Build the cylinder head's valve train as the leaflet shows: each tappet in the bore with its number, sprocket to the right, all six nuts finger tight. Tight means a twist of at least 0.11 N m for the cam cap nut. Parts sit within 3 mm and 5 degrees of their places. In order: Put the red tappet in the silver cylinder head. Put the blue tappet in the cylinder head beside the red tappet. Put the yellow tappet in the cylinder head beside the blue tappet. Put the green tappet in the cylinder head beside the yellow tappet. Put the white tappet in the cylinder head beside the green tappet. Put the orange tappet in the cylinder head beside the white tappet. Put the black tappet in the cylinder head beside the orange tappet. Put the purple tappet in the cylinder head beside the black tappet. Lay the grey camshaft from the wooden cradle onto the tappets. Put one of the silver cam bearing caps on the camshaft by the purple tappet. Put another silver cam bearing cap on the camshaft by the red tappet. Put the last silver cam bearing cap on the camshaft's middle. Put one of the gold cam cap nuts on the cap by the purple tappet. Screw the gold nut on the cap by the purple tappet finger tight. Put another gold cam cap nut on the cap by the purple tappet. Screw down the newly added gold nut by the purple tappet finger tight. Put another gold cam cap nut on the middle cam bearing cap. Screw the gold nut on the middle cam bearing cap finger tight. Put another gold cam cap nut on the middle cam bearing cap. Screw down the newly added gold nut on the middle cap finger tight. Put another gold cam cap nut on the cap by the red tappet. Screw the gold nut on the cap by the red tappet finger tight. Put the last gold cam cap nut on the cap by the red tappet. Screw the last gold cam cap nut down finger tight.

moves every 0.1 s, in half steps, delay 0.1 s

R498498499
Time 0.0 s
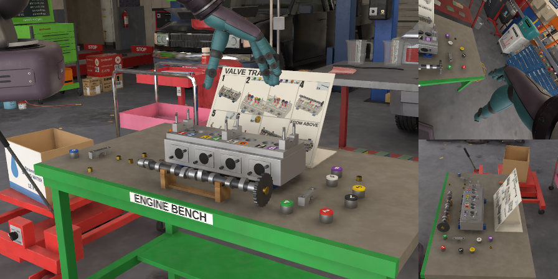C515 R517533476500600500597500526096t515488623i521606624m504606625r487607622l472604602e445408480

B502501503
B507504512
R498500499 B514509525
B521514539
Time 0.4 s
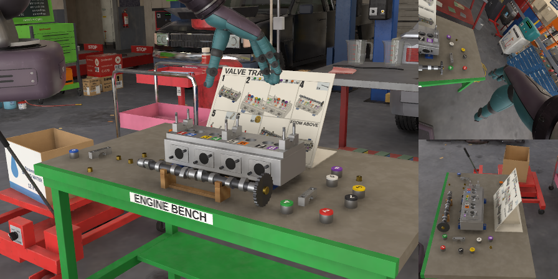C515 R518533479500600500596500528096t515488623i521606624m504606625r487607622l472604602e445408481

B528518550
B533521560
B537524568
B540527574
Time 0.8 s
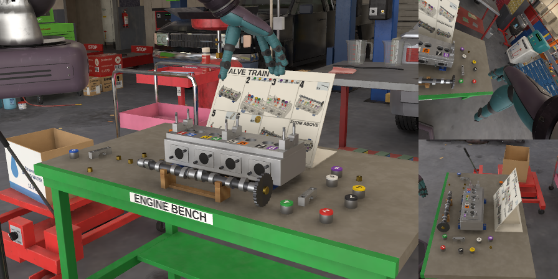C515 R524533508500600500591500543096t515488623i521606624m504606625r487607622l472604602e452408497

B542529578
B543530580
B543529579
B541528576
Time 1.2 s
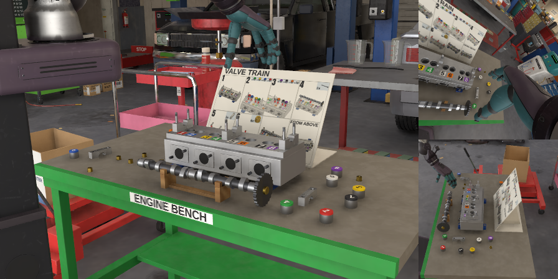C515 R525533553500600500579500562096t515488623i521606624m504606625r487607622l472604602e457408524

B538526572
B535524565
B531520556
B525516545
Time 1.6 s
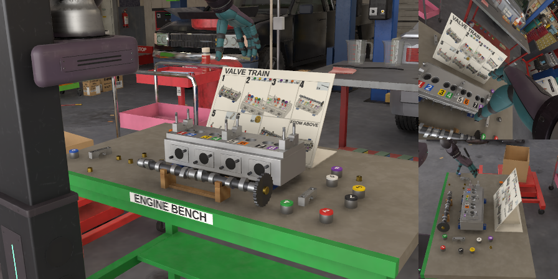C515 R517533591500600500565500576096t515488623i521606624m504606625r487607622l472604602e456408551

B518511534
B511507521
hold
hold
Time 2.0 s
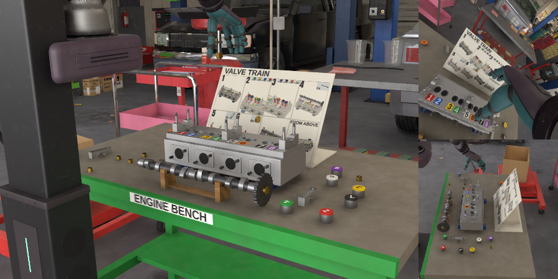C515 R511533607500600500558500582096t515488623i521606624m504606625r487607622l472604602e453408563

hold
hold
hold
hold
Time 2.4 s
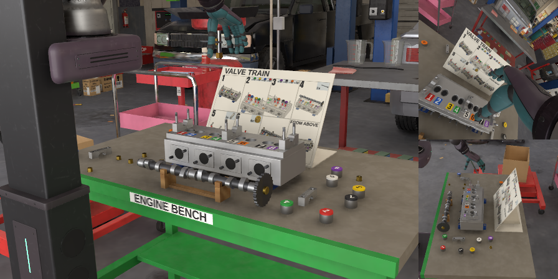C515 R511533606500600500558500582096t515488623i521606624m504606625r487607622l472604602e453408564

hold
hold
R508500484500502500500
R518506469500504500500
R533522443500508500500
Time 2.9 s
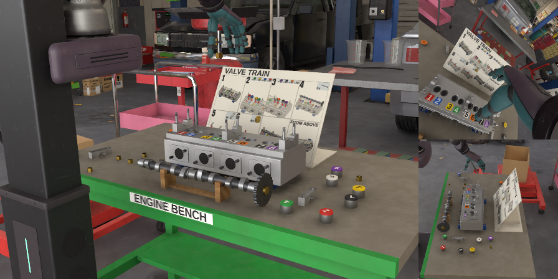C515 R512533606500600500558500581096t515488623i521606624m504606625r487607622l472604602e453408564

R544540419500514500500
R556558400500518500500
R563570391500522500500
R567578386500524500500
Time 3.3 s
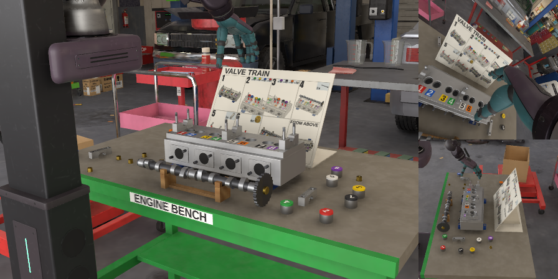C515 R519540593500600500564500577096t515488623i521606624m504606625r487607622l472604602e460411566

R569582383500528500500
R569584383501530498500
R567586383501530498500e611588519
R566586385501530498500e609594509
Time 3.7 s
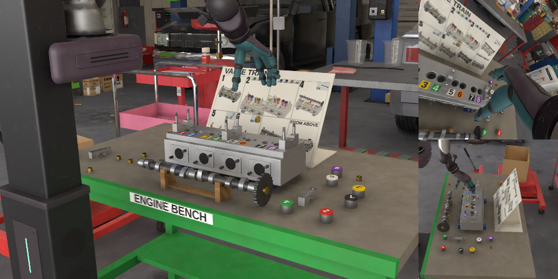C515 R531553575499600500575500566096t515488623i521606624m504606625r487607622l472604602e477421572

R563588386500532500500
R565588387498532499500
R565588387498532499500
R565590387499532497500
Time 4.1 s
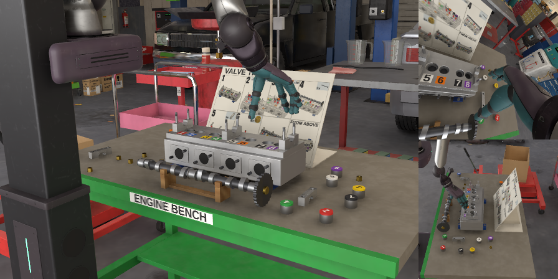C515 R542568556499600500586500551096t515488623i521606624m504606625r487607622l472604602e495437572

R562590388501532498500
R561592390501530498500
R563592391500530500500
R562594392498528499500e556606441
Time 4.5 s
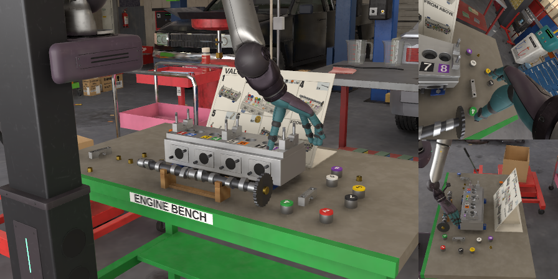C515 R553583538500600500594500535096t515488623i521606624m504606625r487607622l472604602e509453564

R561594394498526499500e548606439
R555590402499522497500e539602439
R547584414499518497500e530594439
R534568436501514498500e519576456
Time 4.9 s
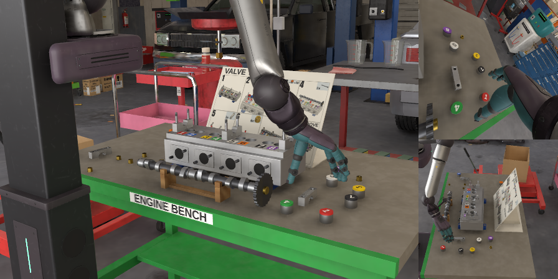C515 R563599521499600500598500522096t515488623i521606624m504606625r487607622l472604602e518470553

R522550460e511554468
R511528478
R504514491498502499500
hold
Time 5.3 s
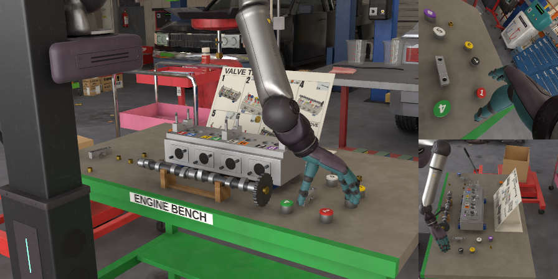C515 R567608514500600501599500517096t515488623i521606624m504606625r487607622l472604602e520481547

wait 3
R496498498
hold
R495496497
R495496497
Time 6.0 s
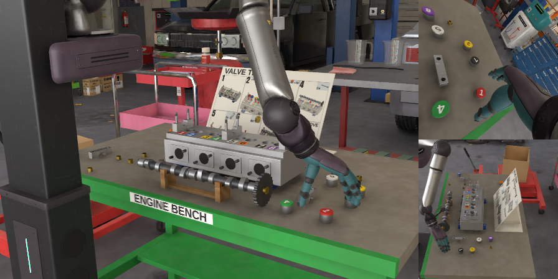C515 R567608513500600500599500517096t515488623i521606624m504606625r487607622l472604602e520481547

hold
hold
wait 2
Ri499500500m500495500r500499500
Ri497500500m500471496r500482501l500495503
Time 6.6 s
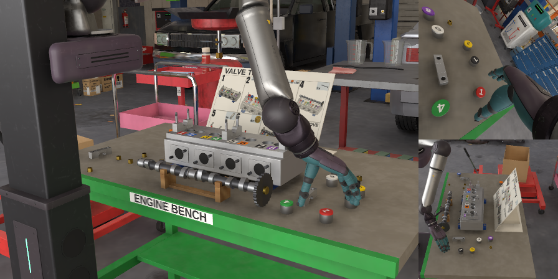C515 R567608513500600500599500517096t515488623i521606624m504606625r487607622l472604602e520481546

Ri495500500m501446477r501452490l503467506
Ri495500500m502446460r502437461l507440489
Rm502467455r502454449l507441460
Rm501489470r502480458l502468454
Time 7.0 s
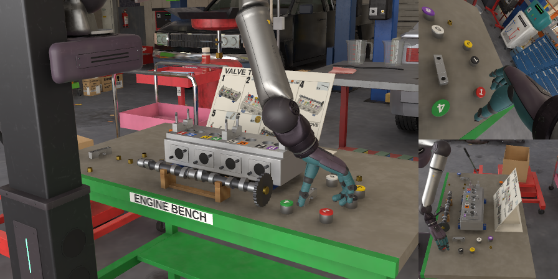C515 R567608513500600500599500517077t515488623i517605624m505555605r488559611l476571608e520481546

Rr501497482l501494468
Rl501501491
Rr500501496l501501496
Rm500500499r500501496
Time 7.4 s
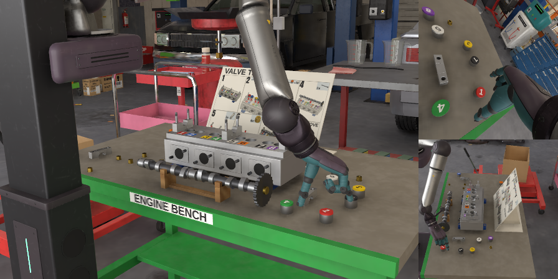C515 R567608513500600500599500517072t515488623i515605624m506544575r490539570l478539562e520481546

Rr500500498l500500498
Rr500500499l500500499
Rr500500499
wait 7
R499500502t500506502i500488502
R504500502t500512502i500483502
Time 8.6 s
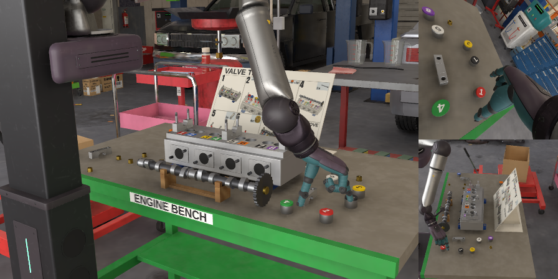C515 R567608513500600500599500517072t515488623i515605624m506544574r490540566l479539560e520481546

R504502502t500511501i500484501
Rt500511500i500490500
Rt500509499i500496500
Rt500501500i500498500
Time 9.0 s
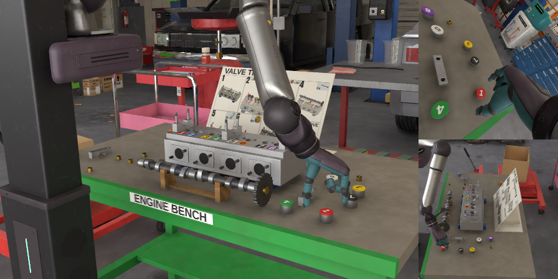C515 R568608513500600500599500517050t515500625i515587625m506544574r490540566l479539560e520482546

Rt500505501i500492500m500500499r500500499l500500499
Rt500502500i500499500m500499500r500500499l501500500
Rt500509500i500494500m500500499r500500499l500500499
Rt500500499i500504500m500500501r500500501l500500501
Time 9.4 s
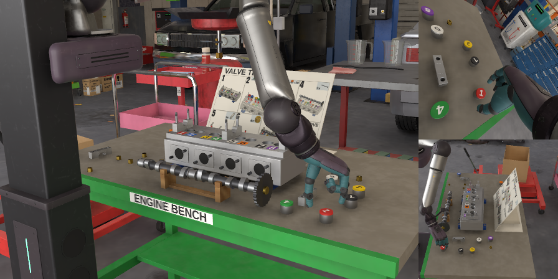C515 R568608513500600500599500517041t515507625i515582626m506544574r490540565l479539559e520482546

Rt500500499
hold
R497498501
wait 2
R497512501t500507501i500496500
R497524501
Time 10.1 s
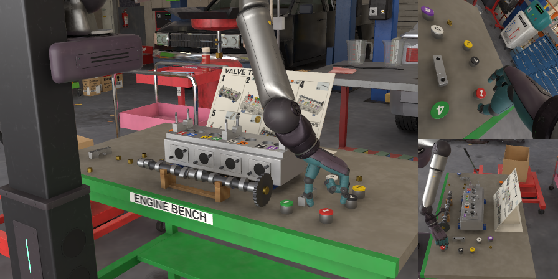C515 R568608513500600500599500517042t515508624i515585626m506544575r490540566l479539560e520482546

R497534501i500496500
R497534501t500503500i500495500
R498526499t500502500i500495500
Rt500498500i500499500
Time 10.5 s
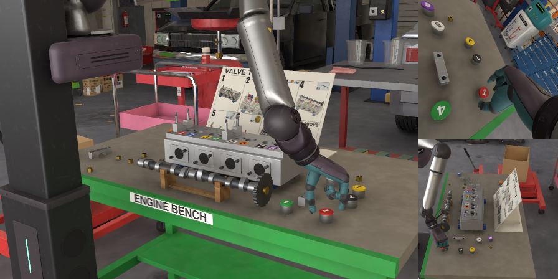C515 R568613514500600500599500517032t515515625i515580626m506544575r490540566l479539560e521486546

R498506499t500504499i500495499m500500499r500500499l500500499
Rt500502500i500499500m501500500
Rt500505499i500494499m500500499
Rt499500500i500501500m500500501l501500500
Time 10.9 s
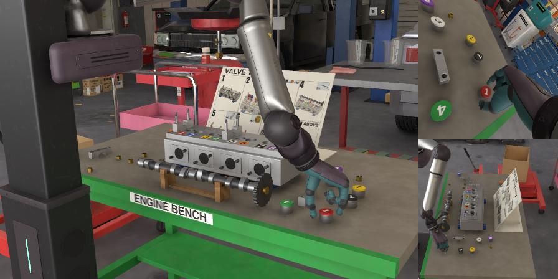C515 R568615514500600500599500517028t515517624i515576625m506544574r490540566l478539559e521488545

Rt500499500
hold
Rt500511500i500489500
Rt500504500i500496500m500500499
Rt500504500
Rt500504500i500496500
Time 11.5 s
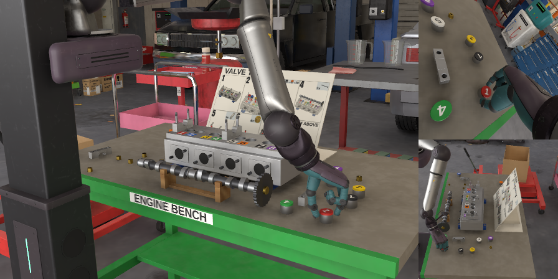C515 R568615514500600500599500517018t515523624i515570625m506544575r490540566l479539559e521488545

Rt500504500i500496500
Rt500504500
Rt500501500i500499500
Rt500505499i500495499m500500499
Rt501509498i501490498m500500497r500500497l500500497
Rt501511497i501489497
R498490499t501511497i501489497m500500497r500500497
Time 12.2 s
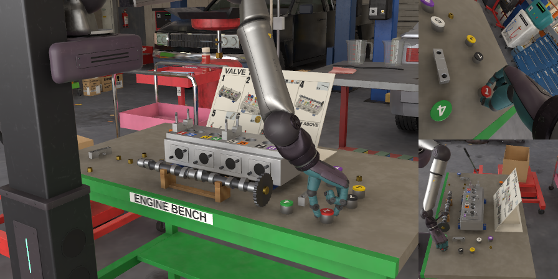C515 R568615514500600500599500517015t515526624i515568625m506544573r490540565l479539559e521488545

R497474501m500500497r500500497l501500498
R494448504501498498500m500500497r500500497l501501498
R487422513501496498500m500500497l501501498
R474400530500492500500m500500497r500500497l500500498
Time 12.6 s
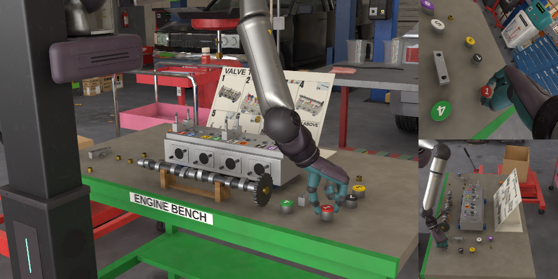C515 R568612514500600500599500517014t515526624i515567625m506544569r490540561l479540555e521485546

R459386551500486500500e475392550
R457402555500486500500m500500497r500501497l500500498
R467436539
hold
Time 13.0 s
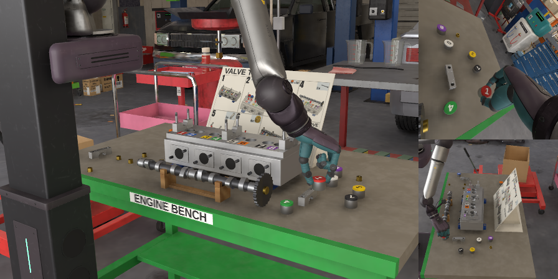C515 R563595520501600500597499523014t515527624i515567625m506544566r491540558l479540553e518469553

Rt500511498m500501498r499501499l500501499
hold
hold
R489486513502498501500r500502499l500501499
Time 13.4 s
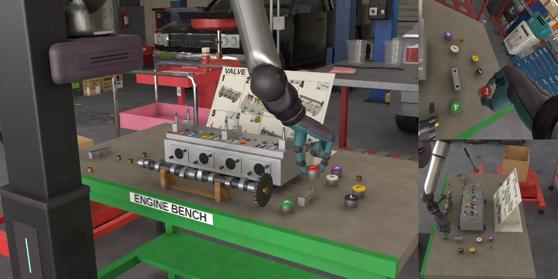C515 R561592523501600500597500524014t515526624i515567625m506545563r490541557l479541552e516466554

R478472527502494501500
R465458543500492500500
R455448556500488500500
R440438575500484500500
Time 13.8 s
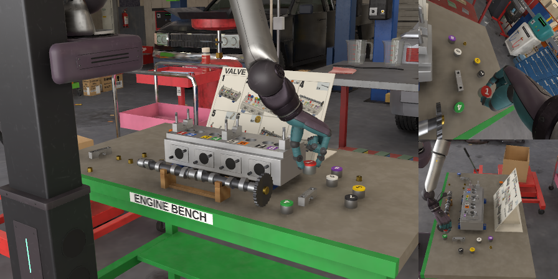C515 R558589526500600500596500527014t515526624i515567625m506545563r490543556l478542551e515462556

R427430593500480500500
R417428609500478500500e434418570
R412432615500478500500e427420571
R408438618502476501500e422426568
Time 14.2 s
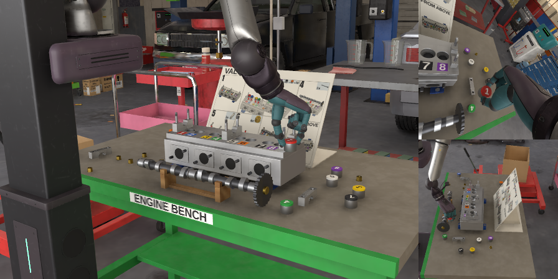C515 R548578540501600500593500536014t515526624i515567625m506545563r490543556l478542551e507450565

R407444619502476501500
R407450619501474503500
R407456621499474502500
R404462622500474500500
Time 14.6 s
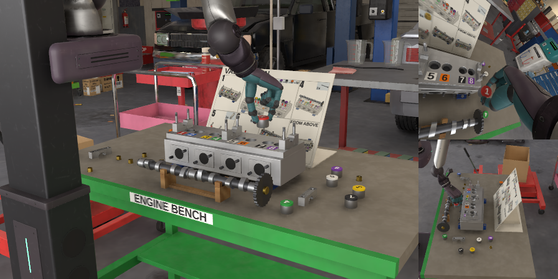C515 R533569560500600500588500548014t515526624i515567625m506545563r490543556l478542551e493438576

R403468624500474500500
R403476624502474501500e404464550
R403482624502474501500e403472548
R403492624500476500500e404482550
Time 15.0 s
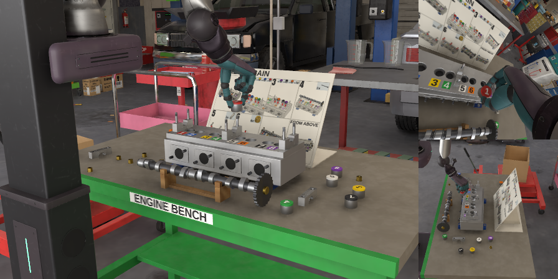C515 R518563581500600500579500561014t515526624i515567625m506545563r490543556l478542551e477430585

R404498627500476500500e406490550
R403512624500478500500
R406526623502478501500
R412548615502480501500
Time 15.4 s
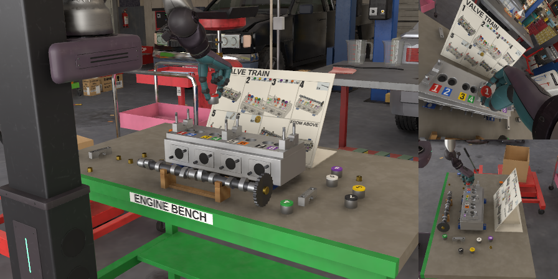C515 R502562602500600500570500571014t515526624i515567625m506545563r490543556l478542551e462428593

R419568605500482500500
R435584582500484500500
R454590557500486500500e470592574
R474578530
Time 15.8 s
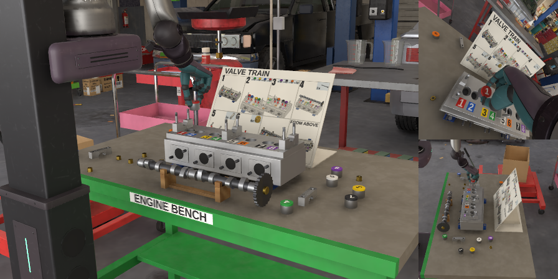C515 R489572620500600500562500578014t515526624i515567625m506545563r490543556l478542551e451437606

R489560513502494501500
R496536503
hold
R499506497
